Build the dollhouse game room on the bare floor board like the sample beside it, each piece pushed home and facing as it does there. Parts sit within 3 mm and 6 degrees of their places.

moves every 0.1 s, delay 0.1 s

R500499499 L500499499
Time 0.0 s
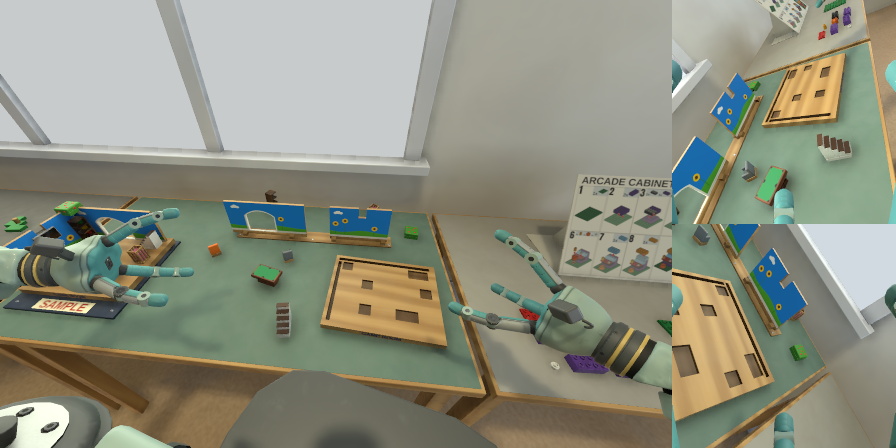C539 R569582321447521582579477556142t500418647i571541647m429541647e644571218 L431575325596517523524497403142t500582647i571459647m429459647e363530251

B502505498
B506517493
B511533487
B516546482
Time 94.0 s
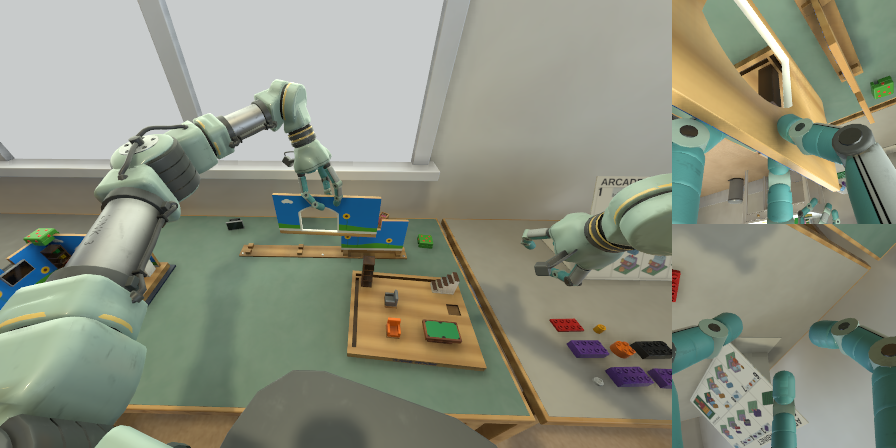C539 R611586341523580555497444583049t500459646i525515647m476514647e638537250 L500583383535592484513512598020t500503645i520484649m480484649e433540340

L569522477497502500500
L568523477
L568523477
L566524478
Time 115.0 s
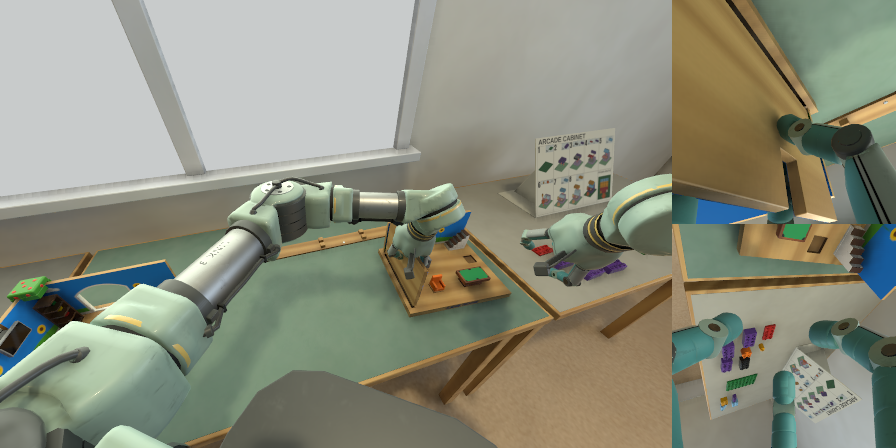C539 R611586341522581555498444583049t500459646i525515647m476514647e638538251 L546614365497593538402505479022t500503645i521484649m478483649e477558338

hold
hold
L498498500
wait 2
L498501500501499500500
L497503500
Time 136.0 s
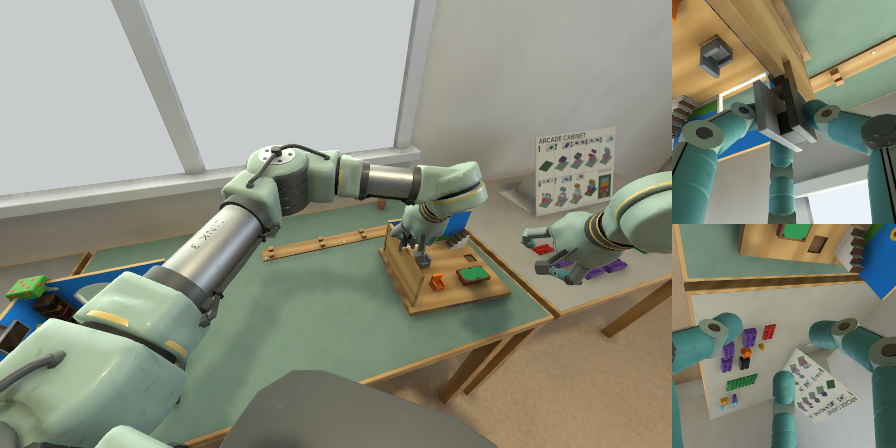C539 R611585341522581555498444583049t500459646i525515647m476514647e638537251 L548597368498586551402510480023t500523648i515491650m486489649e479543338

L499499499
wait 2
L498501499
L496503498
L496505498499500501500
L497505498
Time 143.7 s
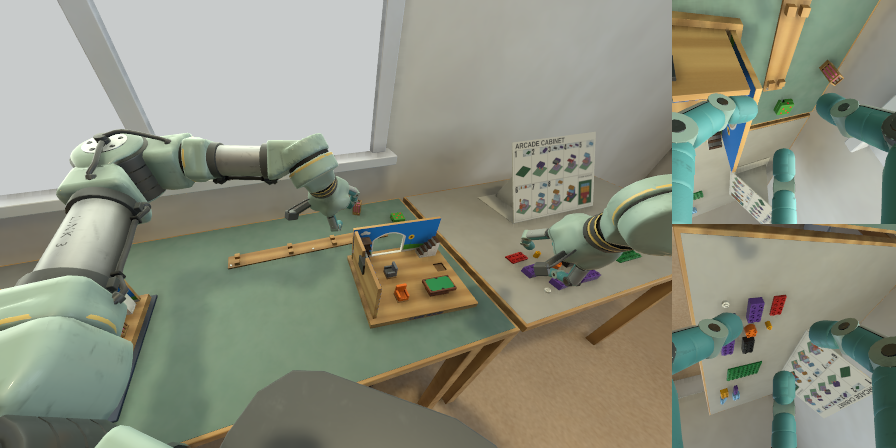C539 R611586341523580555497444583049t500459646i525515647m476514647e636538250 L504586377521581554416487552047t500534647i526485647m474485647e418538336

B541439500
B542437501
B543436501
B542435501
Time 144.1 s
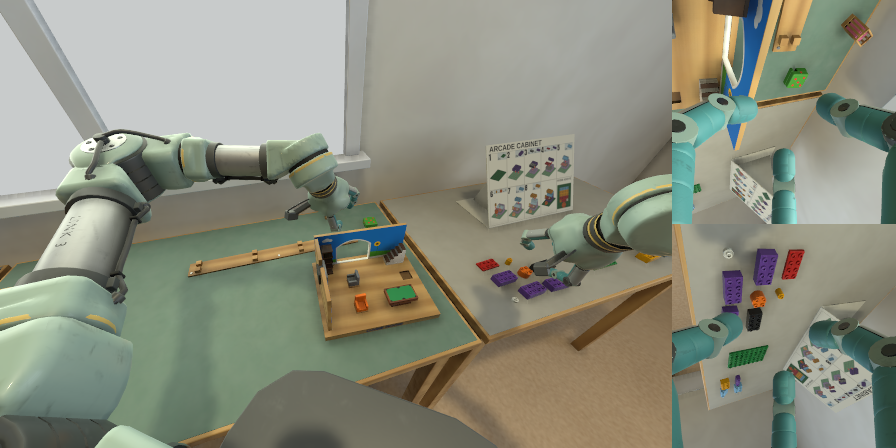C539 R611586341522581555498444583049t500459646i525515647m476514647e635538250 L504586377521581554416487552047t500534647i526485647m474485647e417538335

B542436500
B541439500
B539442500
B536446501
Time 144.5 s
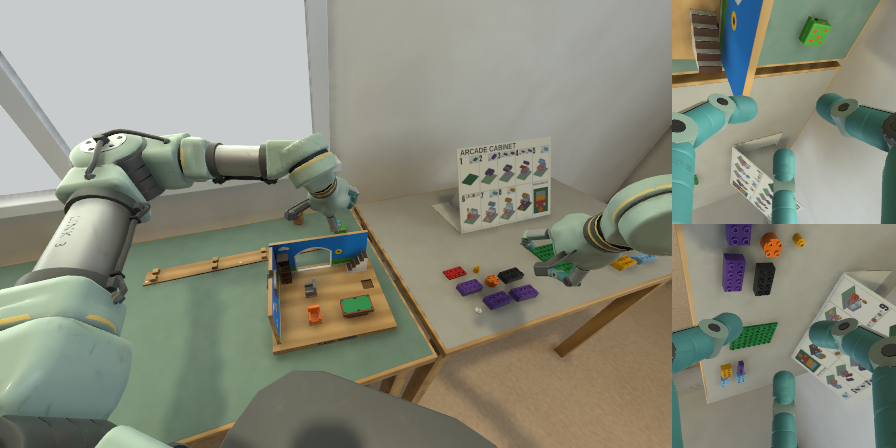C539 R611587341522581555498444583049t500459646i525515647m476514647e634538250 L503586377521581554416487552047t500534647i526485647m474485647e417538335

B532450501
B529456500
B525462500
B521468500
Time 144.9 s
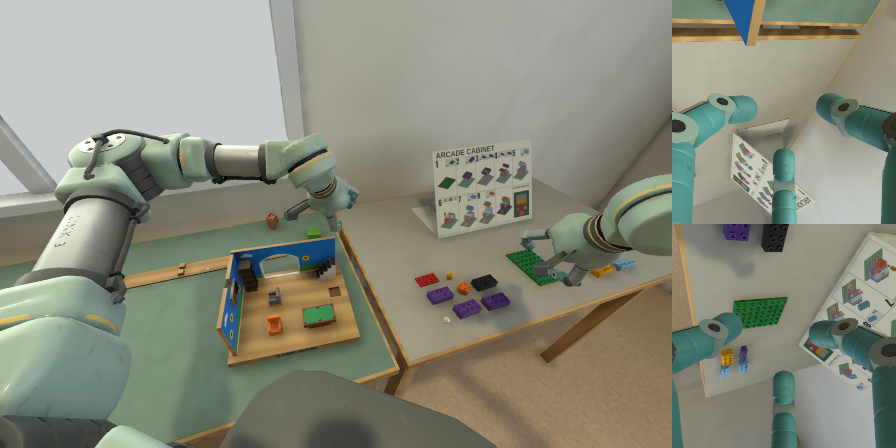C539 R611586341522581555498444583049t500459646i525515647m476514647e635538250 L503586376521581554416487552047t500534647i526485647m474485647e418537335

B516475501
B511483500
B506492500
hold
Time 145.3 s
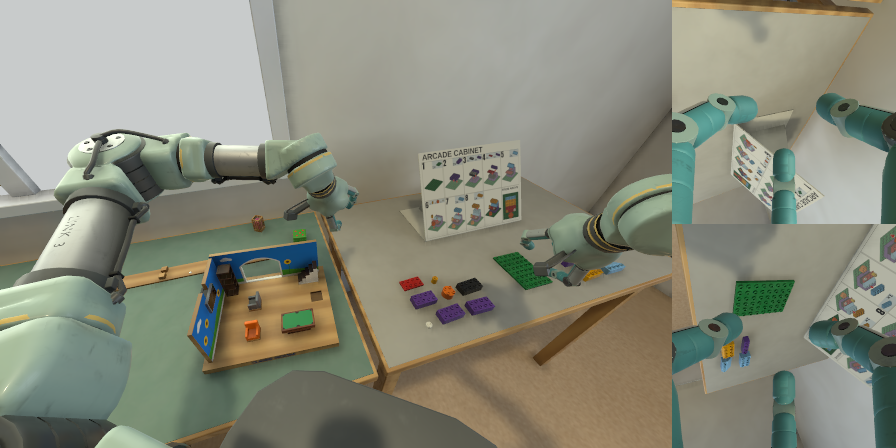C539 R610587341522581555498444583049t500459646i525515647m476514647e637537250 L503586376521581554416487552047t500534647i526485647m474485647e419537335

hold
hold
hold
hold
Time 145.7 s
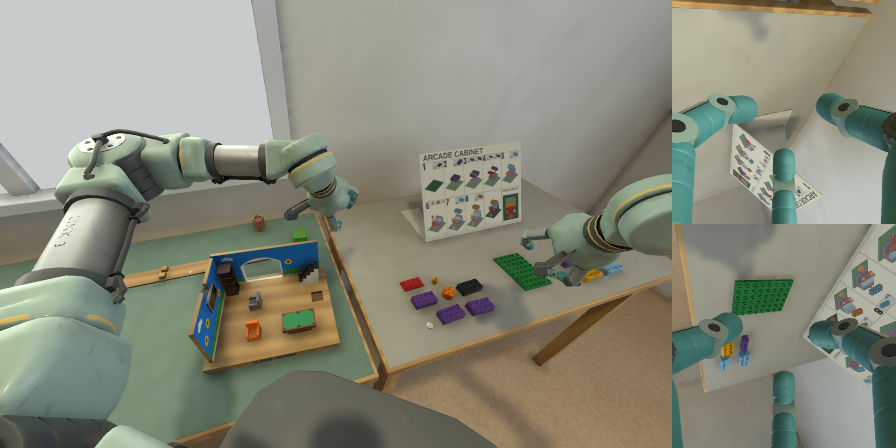C539 R611586341523580555497444583049t500459646i525515647m476514647e639538251 L504586377521581554416487552047t500534647i526485647m474485647e421537336

hold
hold
hold
hold
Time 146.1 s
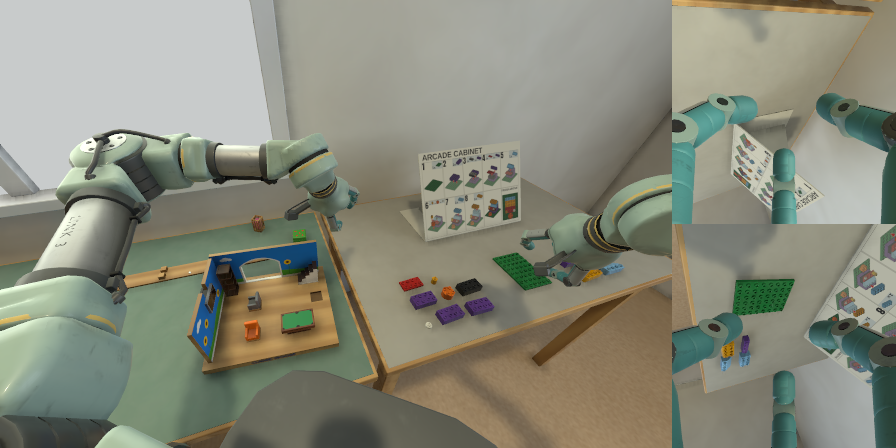C539 R611586341522581555498444583049t500459646i525515647m476514647e638538251 L503586377521581554416487552047t500534647i526485647m474485647e421538336

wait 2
L499499500
L494497503502503502500
L488498509503507503500
L478508517504513506500
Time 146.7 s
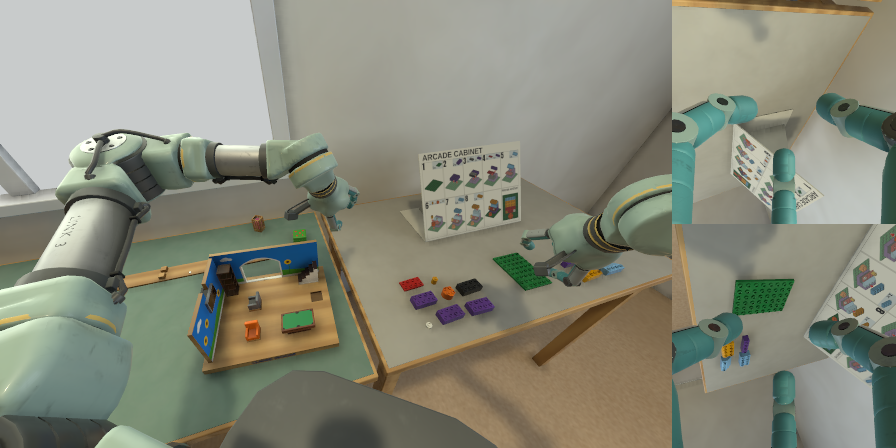C539 R611586341522581555498444583049t500459646i525515647m476514647e638538251 L503586377521581554416487553047t500534647i526485647m474485647e421538336

L469522525504517508500
L462536531502520510500
L459543535499522511500
L459544535496522512500
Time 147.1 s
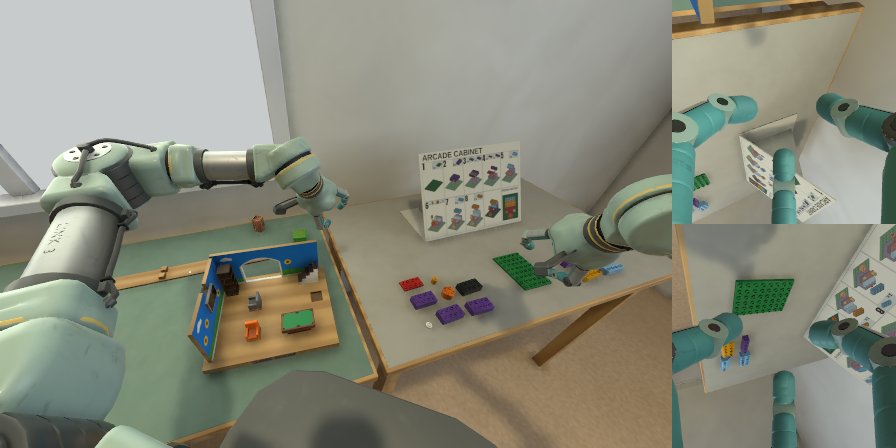C539 R611586341522581555497444583049t500459646i525515647m476514647e638538251 L496591383524581554426479564047t500534647i526485647m474485647e414541334

L461543534494522512500
L464541531491522511500
L466539529489521510500
L468536528487521509500
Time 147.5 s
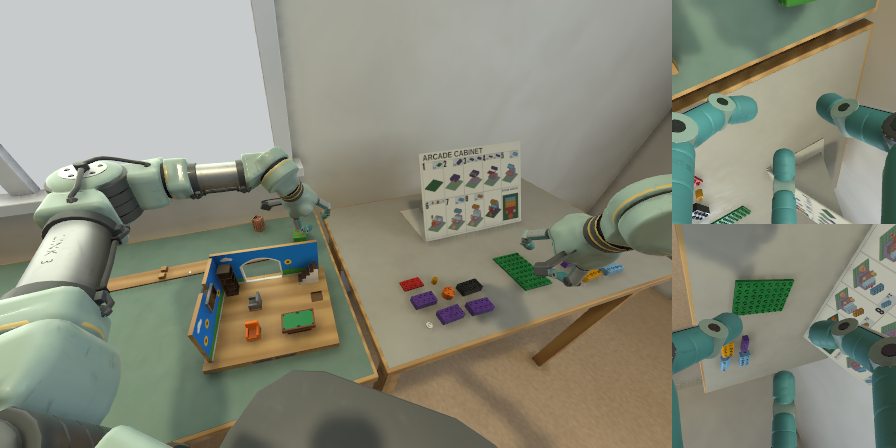C539 R611586341522581555497444583049t500459646i525515647m476514647e639538251 L484605394524587543446475581047t500534647i526485647m474485647e409547332

L470535527485520508500
L473532525485519507500
L476530522484518506500
L481526519485516505500
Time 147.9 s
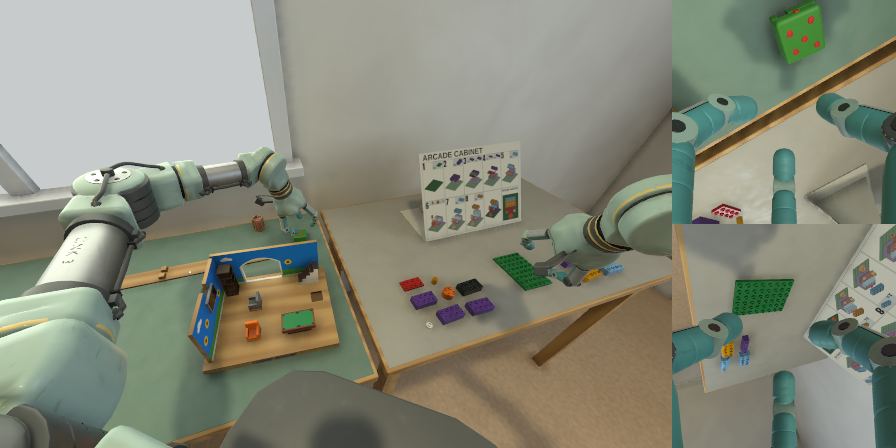C539 R611586341522581555497444583049t500459646i525515647m476514647e639538251 L474617402523594524467485593047t500534647i526485647m474485647e415551335

L485523515487514504500
L490522510491510503500
L493521506495507502500
L496516502
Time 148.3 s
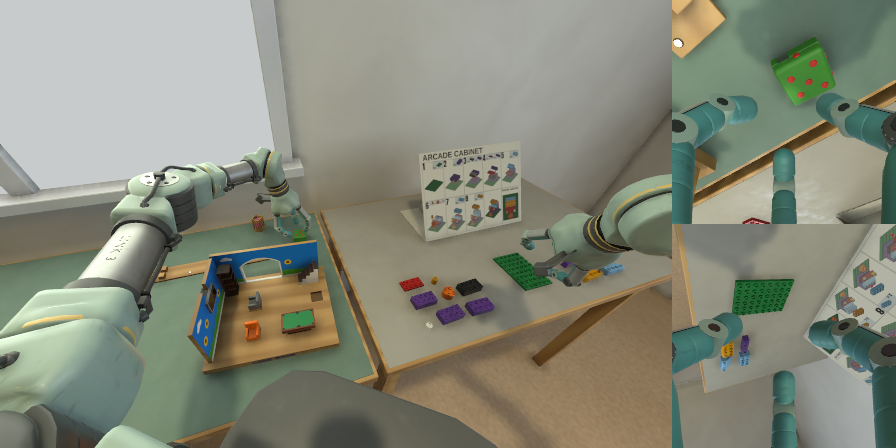C539 R611586341522581555497444583049t500459646i525515647m476514647e638538251 L469625407521598506482498598047t500534647i526485647m474485647e429555339

hold
L499502499500500500500
hold
hold
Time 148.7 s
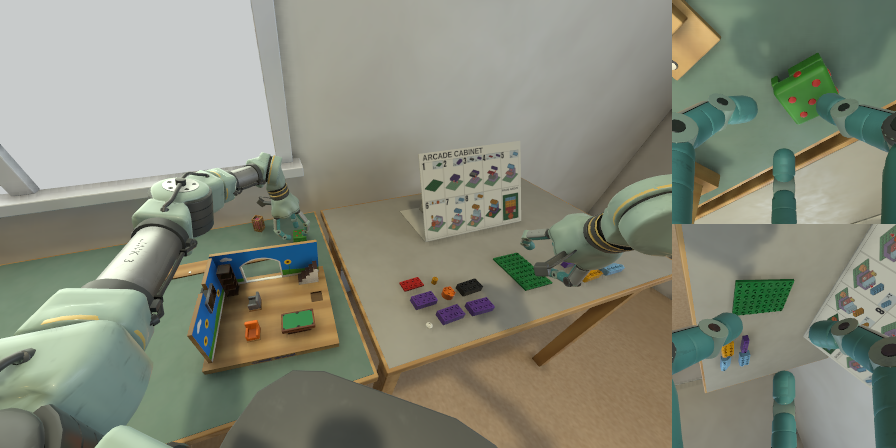C539 R611586341522581555497444583049t500459646i525515647m476514647e639538250 L468630408521598503486500599047t500534647i526485647m474485647e433558340

hold
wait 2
L500498497
hold
hold
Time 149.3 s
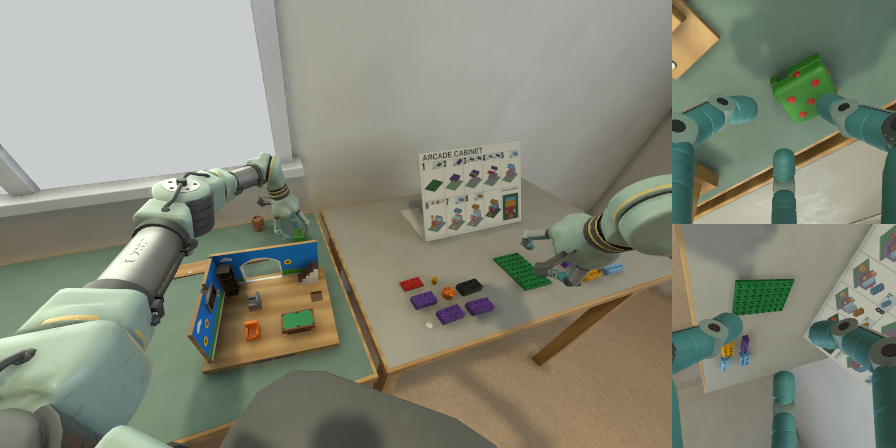C539 R611586341522581555497444583049t500459646i525515647m476514647e639538251 L468630408521598503485500599047t500534647i526485647m474485647e434558340

hold
hold
Lt500523500i494504500m507504500
Lt500527500
hold
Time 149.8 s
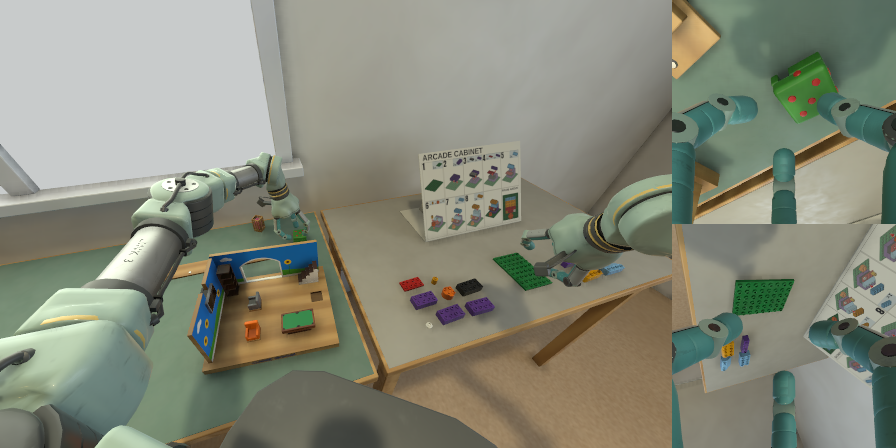C539 R611586341522581555497444583049t500459646i525515647m476514647e639538251 L468630408521598503485500599049t500539647i525485647m475485647e433558340

hold
hold
Lt500501500
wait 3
L501505498t500501500
L502512498
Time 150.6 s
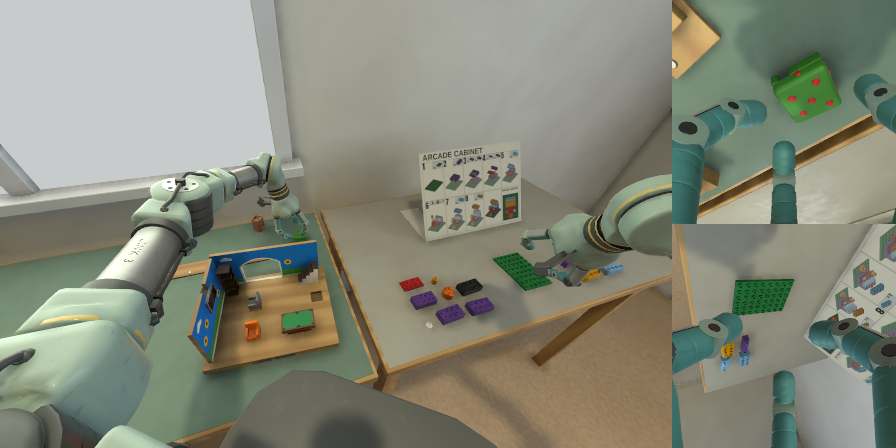C539 R611586341522581555497444583049t500459646i525515647m476514647e639538251 L468630408521598503485500599055t500561647i520489647m480489647e433558340

L503519498
L503520498
L503518498
L502514498
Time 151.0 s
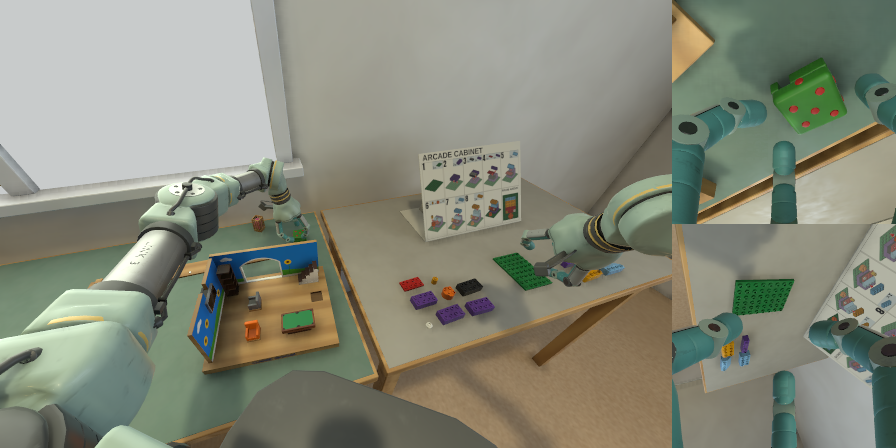C539 R611586341522581555497444583049t500459646i525515647m476514647e638538251 L469634408521598503485500599056t500562647i520489647m480489647e435561340

L501509498
hold
hold
hold
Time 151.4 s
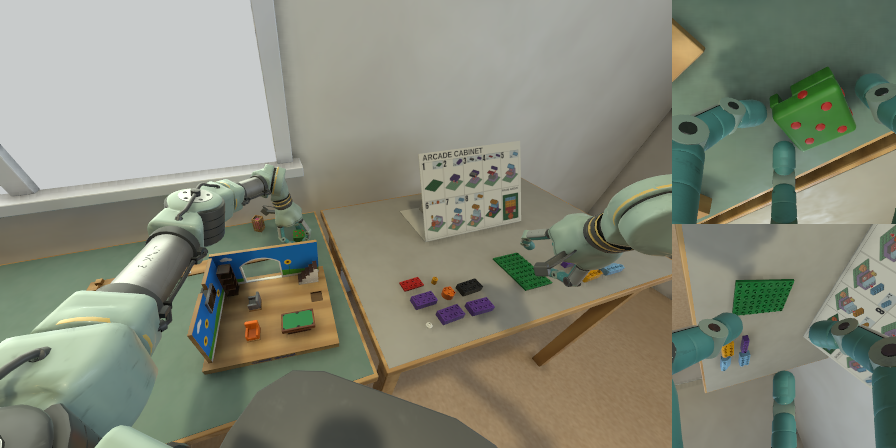C539 R611586341522581555497444583049t500459646i525515647m476514647e638538251 L470638408521598503485500599056t500562647i520489647m480489647e437564340

hold
Lt500488501i497502501m503502501
hold
Lt500488500
Lt500492499i497502500m503502500
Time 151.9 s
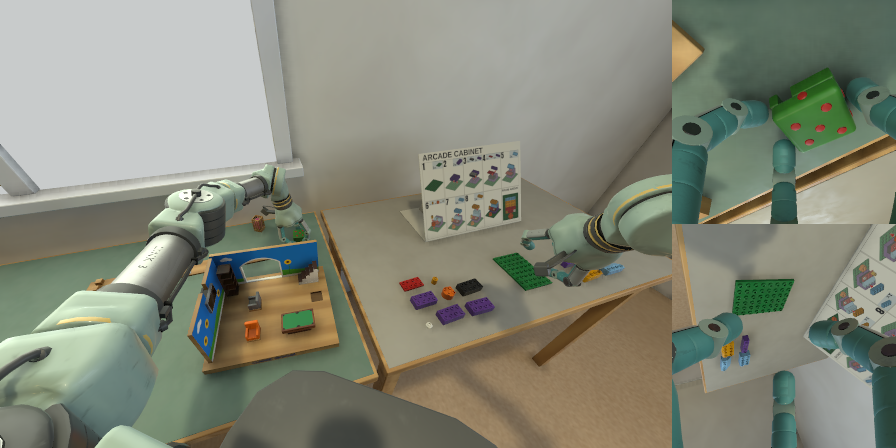C539 R611586341522581555497444583049t500459646i525515647m476514647e638538251 L470638408521598503485500599047t500553648i518490648m482490648e437564340

Lt500493498i497501500m503502500
Lt500491498
Lt500488498i497502500m503502500
Lt500488498i498503500m502503500
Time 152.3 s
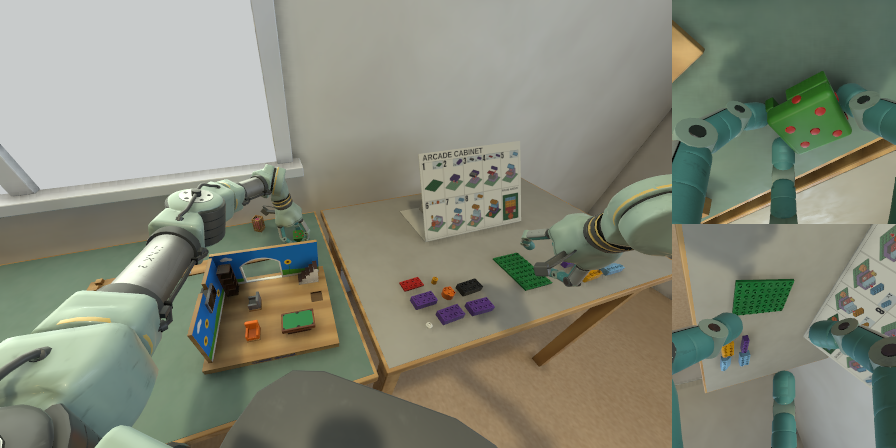C539 R611586341522581555497444583049t500459646i525515647m476514647e638538251 L470638409521598503485500599042t500548646i516489648m484490649e437564340

Lt500489499m502505500
Lm502506499
Lt500491500
hold
